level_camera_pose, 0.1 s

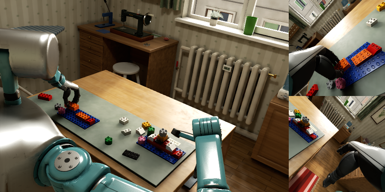R 250 588 676, 0 100 0, 61 0 79, 96, tips 15 -12 123, 21 106 124, 4 106 125. L -284 679 1146, 0 100 0, -54 0 -84, 26, tips 15 -27 124, 21 -68 125, 4 -68 125. Camera 750, 4 47 88, 100 -9 0
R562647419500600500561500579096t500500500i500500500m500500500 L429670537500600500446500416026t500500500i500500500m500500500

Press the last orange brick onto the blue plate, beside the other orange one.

L430674536500600500441500419011t502477493i500515496m500509497
